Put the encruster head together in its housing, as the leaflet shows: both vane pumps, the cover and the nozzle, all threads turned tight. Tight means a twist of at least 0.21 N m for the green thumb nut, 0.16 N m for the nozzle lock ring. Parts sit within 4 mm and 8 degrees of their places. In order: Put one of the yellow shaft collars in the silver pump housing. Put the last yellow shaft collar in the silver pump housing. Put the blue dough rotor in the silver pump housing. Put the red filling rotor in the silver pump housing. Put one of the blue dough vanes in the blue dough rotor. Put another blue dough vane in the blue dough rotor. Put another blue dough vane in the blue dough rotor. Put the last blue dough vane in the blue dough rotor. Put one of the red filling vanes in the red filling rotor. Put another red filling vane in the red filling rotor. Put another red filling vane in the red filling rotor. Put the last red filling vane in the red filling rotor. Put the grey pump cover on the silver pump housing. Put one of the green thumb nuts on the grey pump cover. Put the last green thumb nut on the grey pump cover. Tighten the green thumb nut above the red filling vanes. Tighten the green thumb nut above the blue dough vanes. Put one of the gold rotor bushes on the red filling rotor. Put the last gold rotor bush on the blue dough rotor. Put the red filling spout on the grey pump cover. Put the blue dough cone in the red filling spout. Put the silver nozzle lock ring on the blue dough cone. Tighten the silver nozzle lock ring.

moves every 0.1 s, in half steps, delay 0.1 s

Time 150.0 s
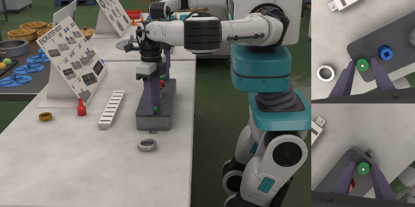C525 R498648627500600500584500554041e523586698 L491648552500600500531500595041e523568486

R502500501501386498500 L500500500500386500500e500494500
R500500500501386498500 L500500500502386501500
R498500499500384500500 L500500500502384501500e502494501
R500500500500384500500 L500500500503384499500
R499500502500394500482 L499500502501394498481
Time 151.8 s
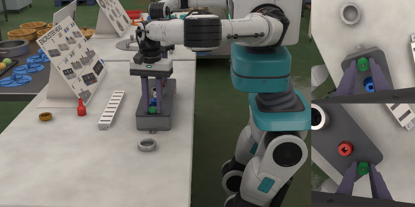C525 R498648627501600500444500583030e523585698 L491649552500600500404500527030e523567486

R500500500502592501500 L500500500500592500500
R500500500502608501500 L500500500500608500500
R500500500500608500500e498496499 L500500500500610500500e501502498
R500500500500608500500 L499500502500610500500
R500500500500610500500 L499500502500610500500
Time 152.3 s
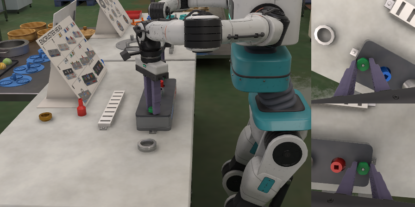C525 R498648627500600500525500597030e523585698 L491649552500600500458500591030e523567486

R500500500500610500500 L499500502500610500500e499500502
R500500500500608500500 L499500502500610500500
R500500500500608500500 L499500502499608502500
R500500500500610500500 L499500502499608502500
R500500500500610500500 L499500502499610502500e498498503
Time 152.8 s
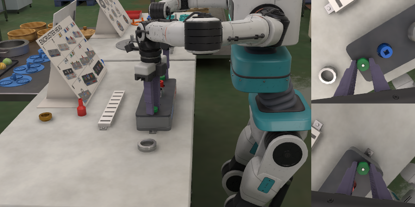C525 R498648627500600500596500527030e523586698 L491649552500600500557500582030e524569485

R500500500500610500500 L501500503499610502500
R500500500500610500500 L501500503499610502500
R500500500500608500500 L501500503500610500500
R498500499500608500500 L501500503500610500500e498498503
R498500499500610500500 L501500503500610500500
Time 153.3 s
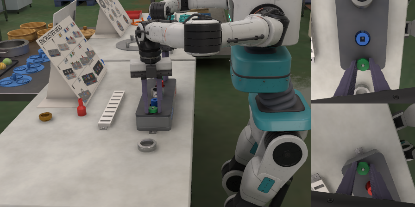C525 R499649627500600500572500431030e523587698 L491649552500600500600500492030e523570486

R498500499500610500500 L501500503500610500500
R498500499500610500500e501498503 L502500504500610500500
R499500502500610500500 L502500504500610500500e499500502
R499500502500608500500 L502500504500610500500
R499500502500608500500 L502500504500610500500
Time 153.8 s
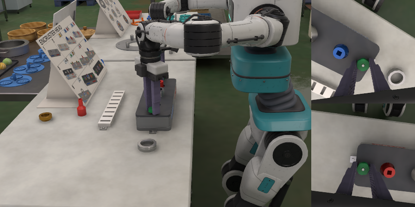C525 R499649627500600500477500403030e523587698 L491649552500600500544500410030e523570486

R500500500500606500500 L503500502500608500500e500500500
R500500500500588500500 L503500502500590500500
R500500500500568500500 L502500501500568500500
R500500500500550500500 L499500502500548500500
R500500500500536500500 L501500503500534500500
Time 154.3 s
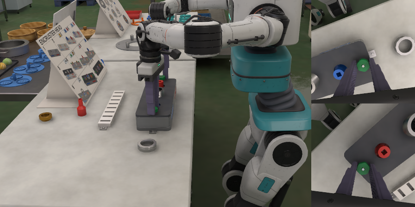C525 R498649627500600500415500447031e523588698 L491649552500600500466500406031e523571485

R500500500500520500500 L501500503500518500500
hold
hold
R500500500500502500510 L501500503500502500511
hold
hold
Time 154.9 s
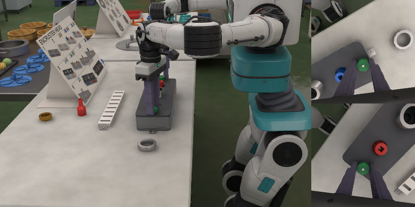C525 R498649627500600500410500457031e523589697 L491649552500600500456500410030e523571485

hold
hold
hold
R500496500 L501498498
R499480502 L501482498
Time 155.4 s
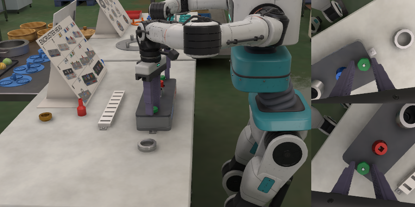C525 R498649627500600500409500458041e523589697 L491649553500600500456500410041e523571486

R499464509500500500527 L498462499
R498468542 L499446497
R499480579 L501438491500500500539e512470496
R497490604500502500500 L501430484e517468492
R497500614 L500428478
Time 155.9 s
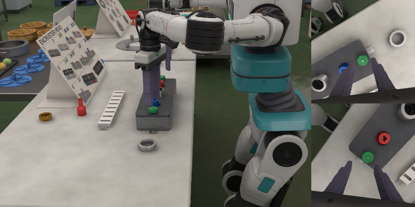C525 R498642636500600500409500458066e527586704 L491638551499600500455500410041e525567485

R498506617 L499440477
R497510619 L498458482
R497512619 L500478490
R498512617 L501492496
R496512616500502500500
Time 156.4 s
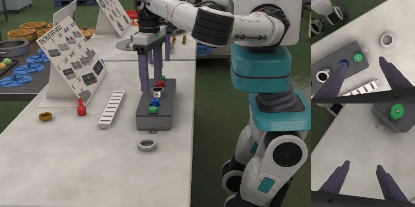C525 R497644668500600500409500459068e547586724 L491624547499600500455500410080e529563482

R495514618 L498500499
R497516619
R498518617e547488520
R497520614503502499500e539492514
R497518604
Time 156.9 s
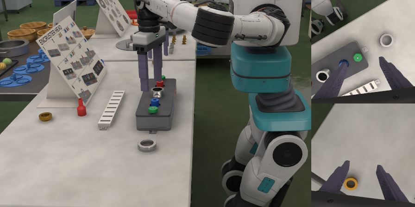C525 R496648701500600499409500459068e564585732 L491624546500600500455500410080e529563482

R499518579
R498514552
R496508527
R499504509
hold
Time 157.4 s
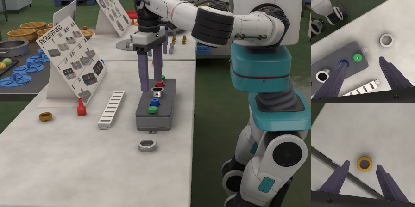C525 R495652719500600500408500460068e569585734 L491624546500600500455500410080e529563482

R500500500
hold
hold
R498512499
R494524498
R493536500
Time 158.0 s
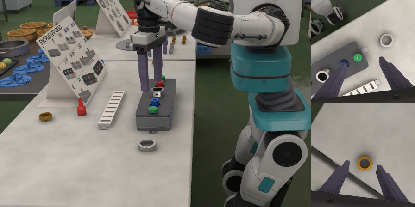C525 R495653720500600500408500460068e569585734 L491624546500600500456500410080e529563482

R496538499
R496532499
R498522499500500500469
R500510500
hold
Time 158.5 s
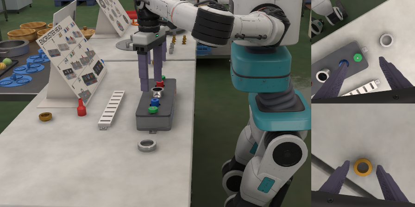C525 R494661719500600500408500460068e567588733 L491624546500600500455500410080e529563482

hold
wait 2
R501498498
R501482491
R500462478
R501450445
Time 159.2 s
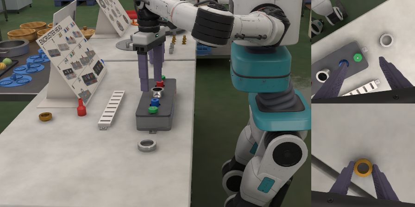C525 R494660719500600500408500460045e567588733 L491624547500600500455500410080e529563482

R502448412
R504456391500500500500
R504464384e455490484
R505470382
R505472380
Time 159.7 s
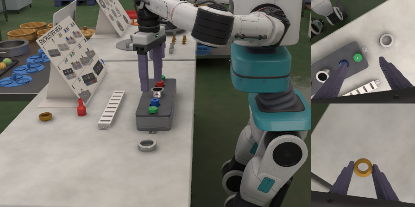C525 R495648695500600501408500460045e561585731 L491624546500600500456500410080e529563482

R505476380
R505480380
R505482380
R505482380
R505484380
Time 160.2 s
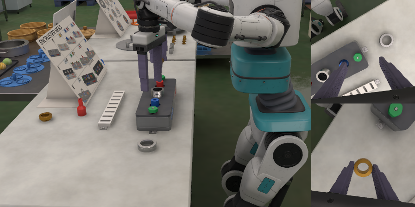C525 R496642662500600501408500460045e542585720 L491624547500600500455500410080e529563482

R506486378
R504486377
R505488380
R505490382
R505492390
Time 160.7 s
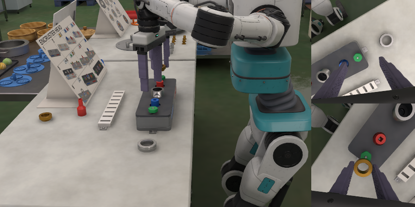C525 R498638629500600501408501460045e523584698 L491624546500600500455500410080e529563482

R503496417
R502500448
R500502471
R499500487
R501500496
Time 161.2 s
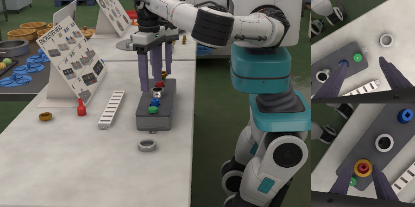C525 R499638609500600500408500460045e516583681 L491624546500600500455500410080e529563482

hold
hold
hold
R493510510
R489520517
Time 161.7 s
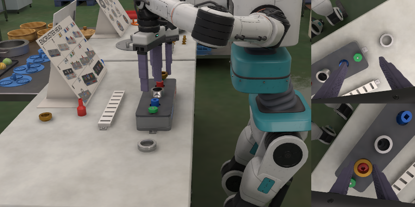C525 R499638608500600500408500460045e516583680 L491624546500600500455500410080e529563482

R489524517
R493520510
R498518506
R501516503
R500510500
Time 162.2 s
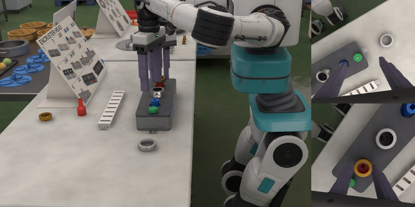C525 R497644612500600500408500460045e517586683 L491624546500600500456500410080e529563482

hold
hold
R500508500
R500518500
R500520500
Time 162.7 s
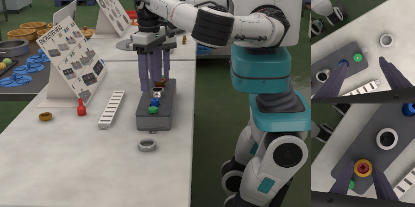C525 R497646611500600500408500460045e517587683 L491624546500600500456500410080e529563482

R500518500
hold
R500502500
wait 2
R500502500500500500510
R500502500500500500508
hold
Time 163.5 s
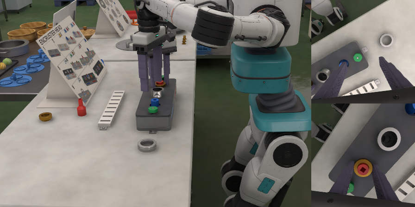C525 R497649611500600500408500460045e517589683 L491624546500600500455500410080e529563482

hold
R500500500
hold
R500488500
R500470500
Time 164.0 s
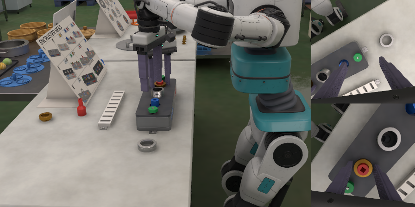C525 R497649611500600500408500460053e517589683 L491624546500600500455500410080e529563482

R500458500
R500456500
R500466500
R500484500
R500496500
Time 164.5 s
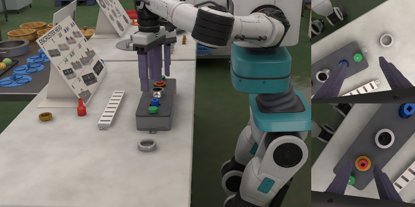C525 R497640611500600500408500460053e517584683 L491624546500600500456500410080e529563482

hold
hold
B500500503
B500500510
B500500520
L501500498 B500500531
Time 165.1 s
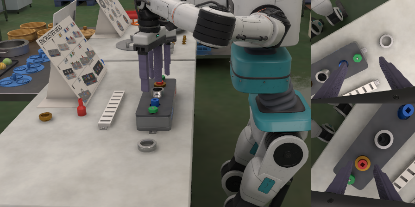C525 R497639610500600500409500459053e515584682 L491624545500600500457500410080e530563481

R499500497 B500500541
L501500498 B500500550
L501500498 B500500557
B500500564
B500500570
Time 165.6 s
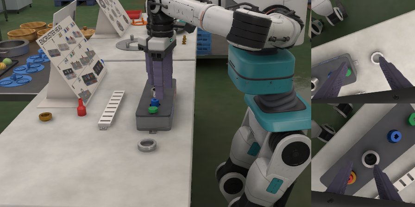C525 R496639593500600500417500445053e503584667 L502624528500600500472500404080e551563472

B500500574
R501500498 L501500498 B500500577
B500500578
B500500578
B500500576
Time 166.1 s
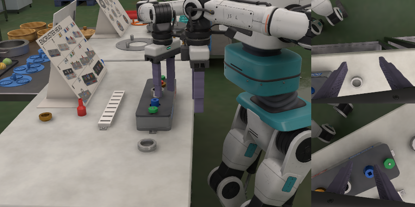C525 R502639565500600500436500423053e487584637 L526624504500600500500500400080e589563464

B500500573
B500500568
B500500562
B500500555
L499500502 B500500547
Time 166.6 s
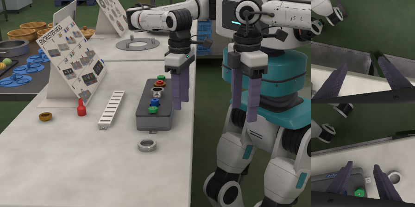C525 R514639541500600500459500409053e481584607 L554624488499600500527500404080e625563467

R499500502 B500500537
L497500501 B500500527
B500500517
R497500501 L497500501 B500500507
hold
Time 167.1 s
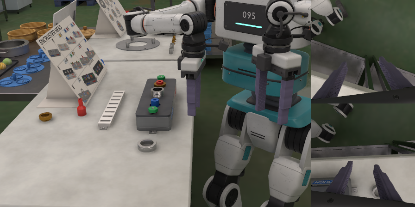C525 R522639530500600500471500404053e481584592 L568624484500600500539500408080e642563471

hold
hold
hold
R480502508498486499515
R457502517499470497500
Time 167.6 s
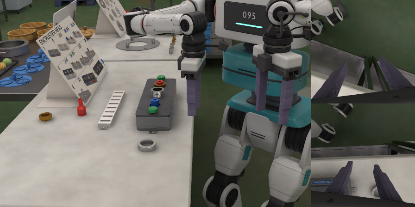C525 R522639530500600500471500404053e480584592 L568624484500600500540500408080e642563472

R430504528500454493500
R410506536500440493500
R399506542500430493500
R396506546503428492500
R395506544503428492500
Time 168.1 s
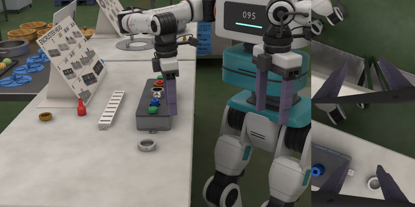C525 R502640538506600501518500402068e473586607 L568624484500600500540500408080e642563472

R395508544505426493500
R394508546506426495500
R394508546506428495500
R394506546505428496500e495484514
R392506545507426497500e497472508
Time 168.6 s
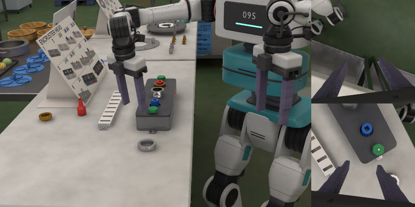C525 R473642551510599511576500435068e470585618 L568624484500600500540500408080e642563472

R389506545508426498500e499476502
R389508545507426500500
R390508544507426500500
R389508543509426501500
R387510542509426504500
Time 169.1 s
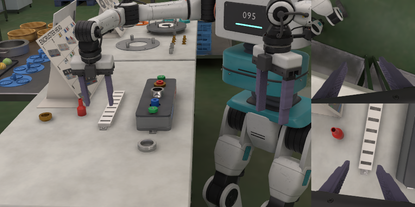C525 R443644563501598521600499499068e470581619 L568624484500600500540500408080e642563472

R385510540508426506500
R385510540507426507500
R386510539507428507500
R388512537507428507500
R394514532504432508500
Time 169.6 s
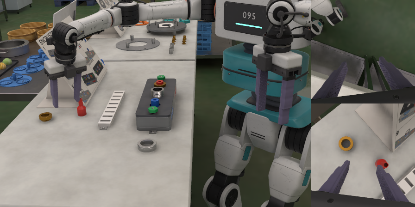C525 R412647575483596523578499562068e470581619 L568624484500600500540500408080e642563472

R418516524503448507500
R445516516503466507500
R472510505501480506500
R488504499
hold
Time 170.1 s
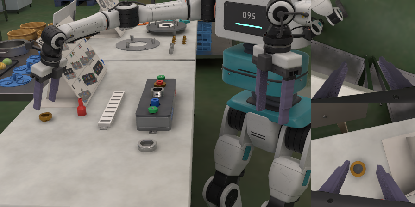C525 R393651581470594516546499589068e469583620 L568624484500600500540500408080e642563472

hold
hold
hold
R502512494
R501524488
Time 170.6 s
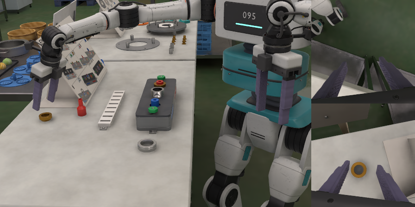C525 R392651581469594516545500589068e469583620 L568624484500600500540500408080e642563472

R500534486
R501538488
R500532493
R499522497500500500469
R500512500
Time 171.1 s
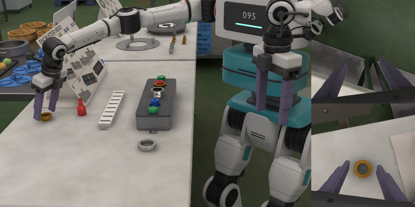C525 R393660578469594516546500589068e471587616 L568624484500600500540500408080e642563472

hold
hold
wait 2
R500496500500500500492
R503478499
R514456497
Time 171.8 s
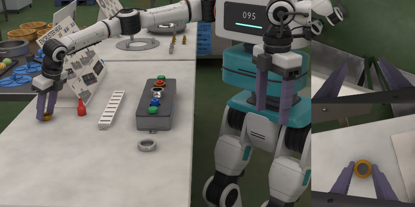C525 R393661578470594516545500589044e471588615 L568624484500600500540500408080e642563472

R541438494
R568432493
R593438491
R609450489
R619462489
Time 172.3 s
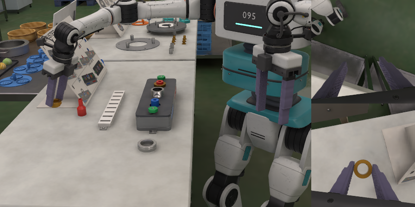C525 R406646577468594515545501589044e468580629 L568624484500600500540500408080e642563472

R623470487
R623476487
R623482487
R624486485
R627488485
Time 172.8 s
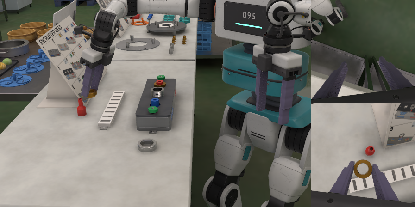C525 R439638573468594515545501589044e469576638 L568624484500600500540500408080e642563472

R627490485e500484476
R624494485e502466465
R624498485e505452457
R616500487e509454448
R589502490e507472458
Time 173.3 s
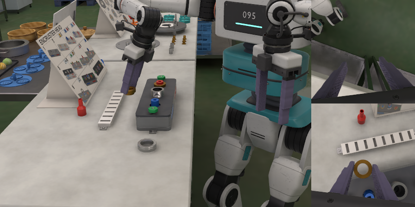C525 R473636570468594515545501589044e469570630 L568624484500600500540500408080e642563472

R558506493e504490469
R532506495
R517502497
hold
hold
